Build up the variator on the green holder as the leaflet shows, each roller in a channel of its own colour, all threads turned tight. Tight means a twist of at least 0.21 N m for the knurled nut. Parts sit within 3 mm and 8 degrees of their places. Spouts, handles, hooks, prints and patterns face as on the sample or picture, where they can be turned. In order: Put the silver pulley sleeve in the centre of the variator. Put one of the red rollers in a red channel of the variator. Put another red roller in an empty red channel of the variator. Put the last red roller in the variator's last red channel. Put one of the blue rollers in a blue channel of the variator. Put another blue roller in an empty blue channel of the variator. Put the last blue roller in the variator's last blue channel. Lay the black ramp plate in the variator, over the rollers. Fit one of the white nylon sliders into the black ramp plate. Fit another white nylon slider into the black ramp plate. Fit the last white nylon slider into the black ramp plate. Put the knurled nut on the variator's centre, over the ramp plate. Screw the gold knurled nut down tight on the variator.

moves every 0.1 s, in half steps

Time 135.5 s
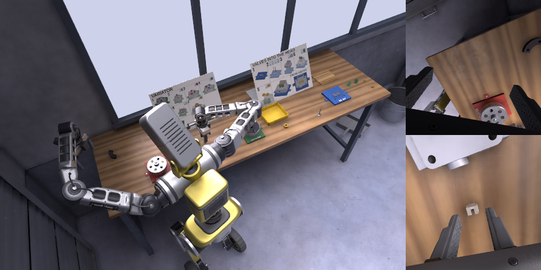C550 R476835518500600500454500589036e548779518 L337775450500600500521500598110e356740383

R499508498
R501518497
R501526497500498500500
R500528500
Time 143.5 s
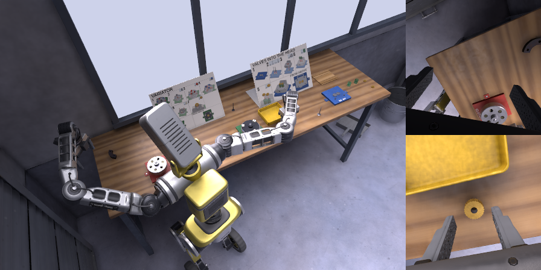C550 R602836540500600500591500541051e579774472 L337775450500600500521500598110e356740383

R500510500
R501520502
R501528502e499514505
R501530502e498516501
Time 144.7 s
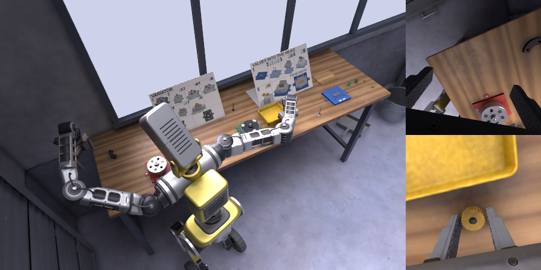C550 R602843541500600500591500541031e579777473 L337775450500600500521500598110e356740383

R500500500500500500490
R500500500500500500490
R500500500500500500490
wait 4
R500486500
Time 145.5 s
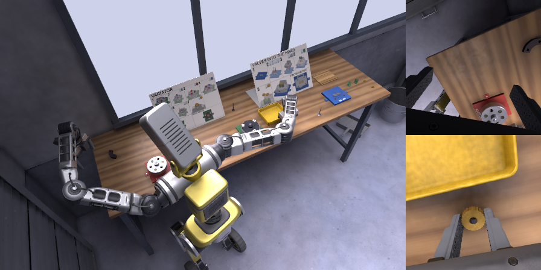C550 R602843541500600500591500541031e579777473 L337775450500600500521500598110e356740383

R500470500
R500444500
R497424499
R495418499500494500500e501484495
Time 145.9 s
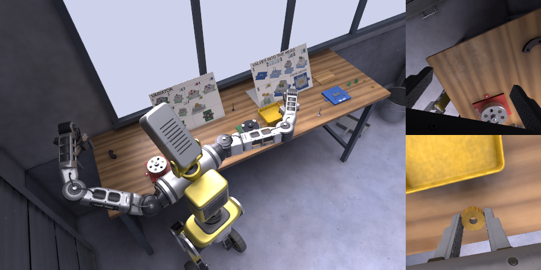C550 R602830541500600500591500541031e579773472 L337775450500600500521500598110e356740383

R490424499500486500500
R482440497500472500500
R472458496498458501500
R462476495498442501500
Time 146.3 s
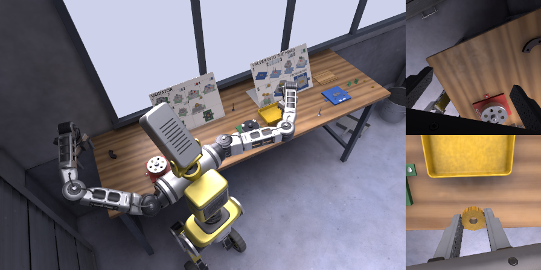C550 R597818540500600500578500563031e579770471 L337775450500600500521500598110e356740383

R454492493500432500500
R451498492501426502500e503504482
R451500492499424503500e502510485
R449500494498424501500e502506487
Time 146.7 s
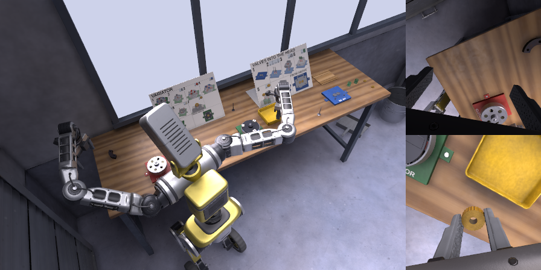C550 R587818539500600500533500594031e580771467 L337775450500600500521500598110e356740383

R449500494500424500500e502502487
R448500492500424500500e501504495
R449498494500424500500e501504497
R451500492498424501500e501504497
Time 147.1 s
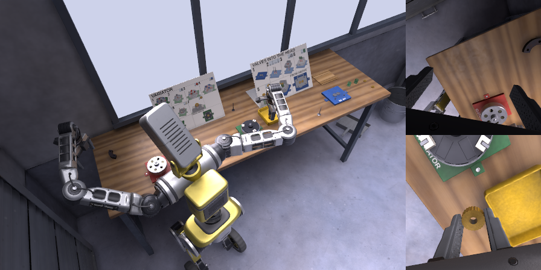C550 R577818537501600500484500599031e580771466 L337775450500600500521500598110e356740383

R450500491498424501500
R448500492498424501500
R449500494500424500500
R449500494501424502500e499504503
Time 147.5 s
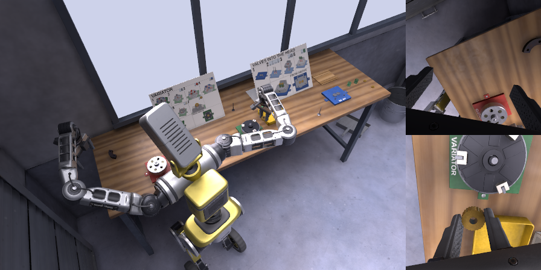C550 R566818536501600500433500574031e580771465 L337775450500600500521500598110e356740383

R451500492499424503500e500512504
R451498492498424501500
R449500494500426500500
R451502492500428500500
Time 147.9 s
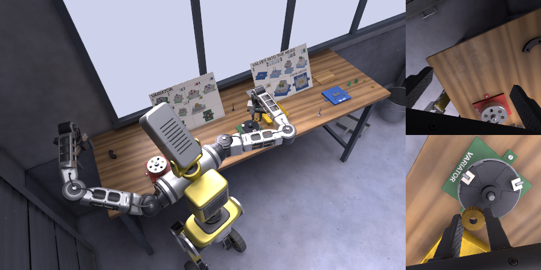C550 R554818534500600500402500520031e580772467 L337775450500600500521500598110e356740383

R454500493500432500500e498508513
R464504494500446500500
R475510497498462501500
R487514498498480501500
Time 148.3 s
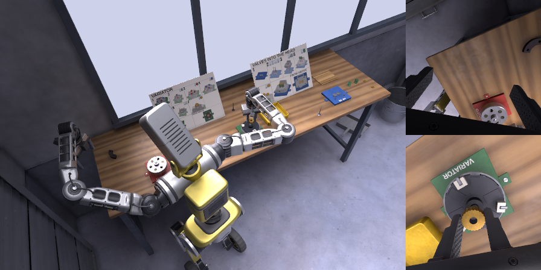C550 R547819533500600499401500484031e580773469 L337775450500600500521500598110e356740383

R496514500500492500500
R500512500
hold
R502502499
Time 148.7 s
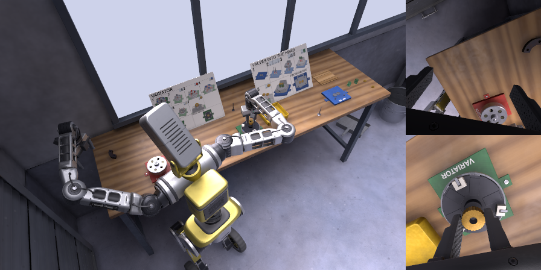C550 R547821533500600500402500482031e580773469 L337775450500600500521500598110e356740383

hold
R500500500
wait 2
R500502500
R500504500
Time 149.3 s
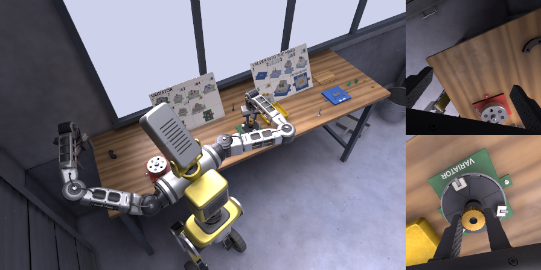C550 R547822533500600500402500482031e580773469 L337775450500600500521500598110e356740383

R500508500
R500510500
R500510500
R500510500
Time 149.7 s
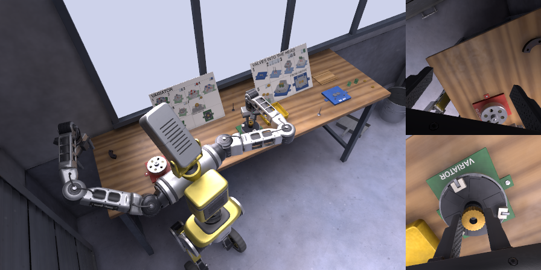C550 R547824533500600500402500482031e580773469 L337775450500600500521500598110e356740383

hold
R500502500
hold
hold
R500500500500528500500
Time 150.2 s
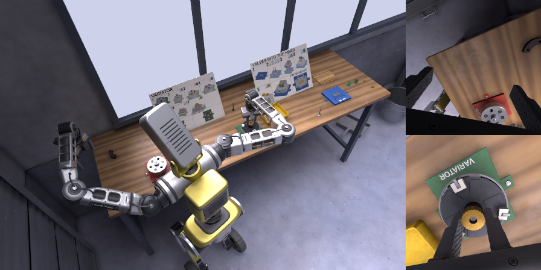C550 R547824533500600500401500484031e580773469 L337775450500600500521500598110e356740383

R500500500500560500500e502506496
R500500500500586500500
R500500500500604500500
R500500500500612500500e501496497
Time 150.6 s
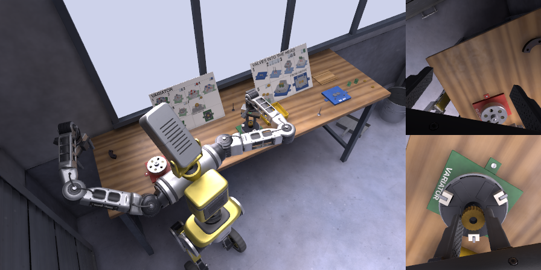C550 R547824533500600500413500549031e580772469 L337775450500600500521500598110e356740383

R500500500502614499500
R500500500502614499500e500504500
R500500500500614500500
R500500500500614500500
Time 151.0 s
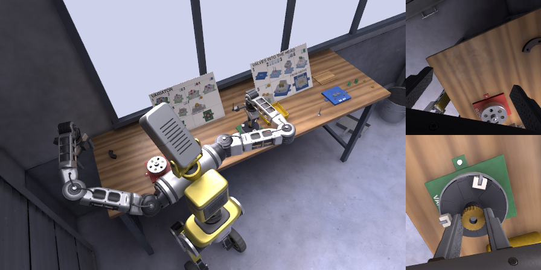C550 R547824533500600500469500595031e580772469 L337775450500600500521500598110e356740383

R500500500500614500500e500500500
R500500500500614500500
R500500500500616500500
R500500500500616500500e500498500
